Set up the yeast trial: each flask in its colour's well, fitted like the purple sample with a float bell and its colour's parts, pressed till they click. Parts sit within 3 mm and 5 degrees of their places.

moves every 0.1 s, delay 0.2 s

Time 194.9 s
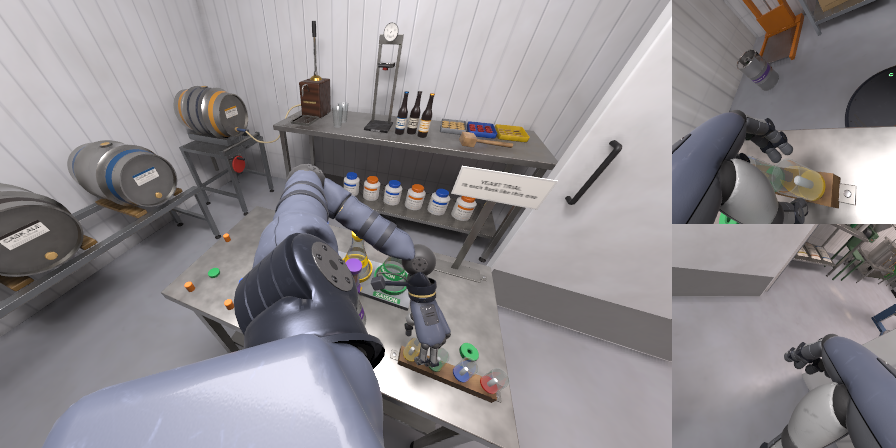C541 R620561240500600500597500526096t515488623i521606624m504606625r487607622l472604602e599535155 L551646305500600500477500597047t515483624i524422625m506422625r490460566l479461559e486569366 E575541

L500502500t500497500i500505500m500501500
Lt500498499i499500500m500501499l500500499
Lt501492498i499501499m500503498r500500498l500500498
Lt501488497i499504498m500506498r500500497l501500497
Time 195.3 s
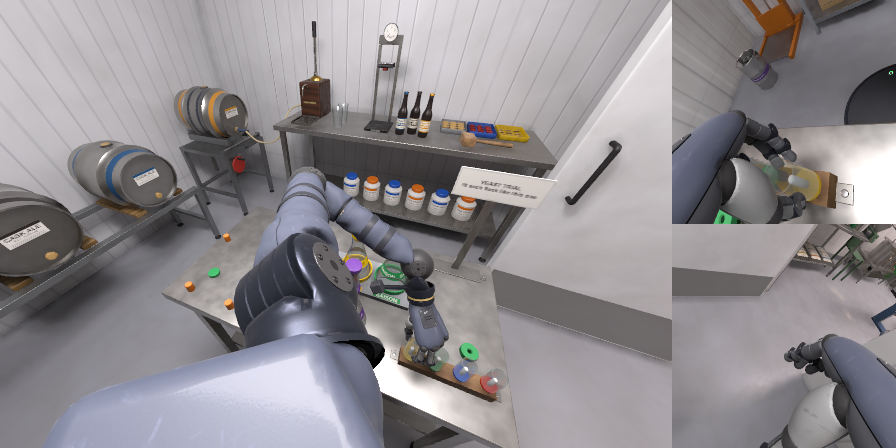C541 R620561240500600500597500526096t515488623i521606624m504606625r487607622l472604602e599535155 L551649305500600500478500597031t515478625i524432626m506430626r490460566l479461560e486570366 E575541

Lt501489498
L500499500i500506499m500507498r500500497l501499497
L500491500r500500497
L500482500t500489498l500500498
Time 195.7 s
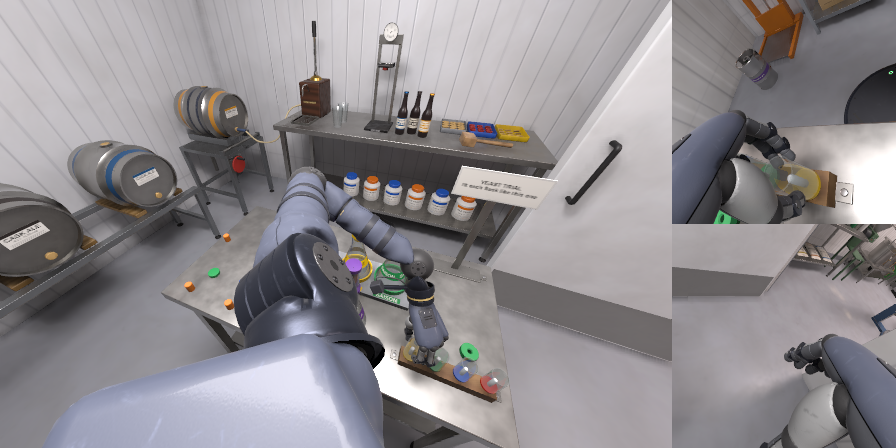C541 R620561240500600500597500526096t515488623i521606624m504606625r487607622l472604602e599535155 L551650305500600500478500597030t515476624i524432625m506431625r490460563l479461557e486570366 E575541

L500474501500499500500i499505499r500500497l500500498
L499470502500497500500
L496466511500491500500r500499497l500499498
L491463521499486501500
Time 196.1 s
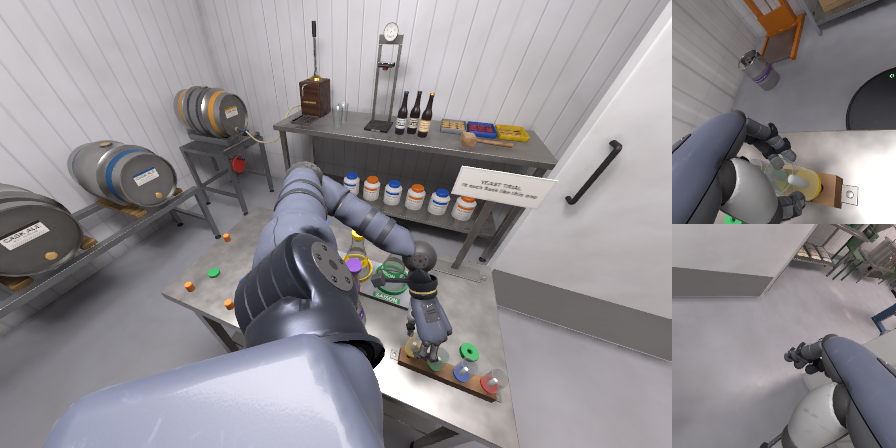C541 R620561240500600500597500526096t515488623i521606624m504606625r487607622l472604602e599535155 L551641306500600500476500597030t515477624i524432625m506431625r491460559l479460554e485567366 E575541

L487463531499482500500
L485465537500481500500r499499499l500499498
L484467541500481500500e457460483
L483469542500481500500e459468479
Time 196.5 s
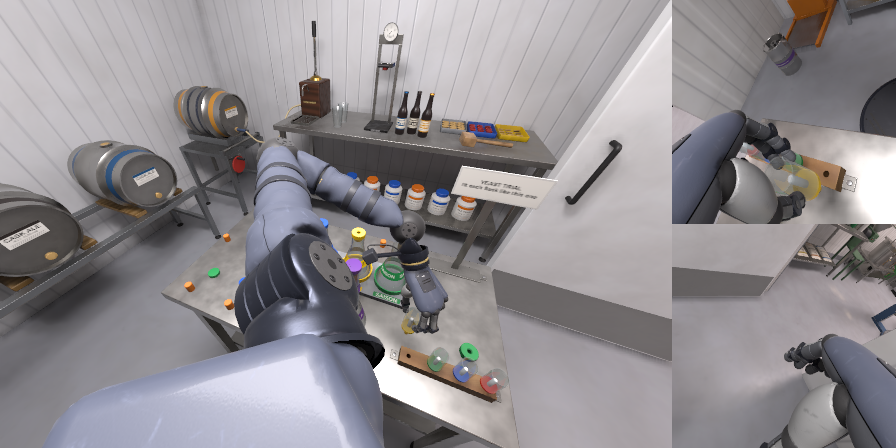C541 R620562240500600500597500526096t515488623i521606624m504606625r487607622l472604602e599535155 L547626316500600500456500590030t515477624i524432625m506431625r491459557l479459552e472553365 E575541

L483471544500481500500r500498499
L483472544500481501500
L484473545500481501500
L483474546500481500500
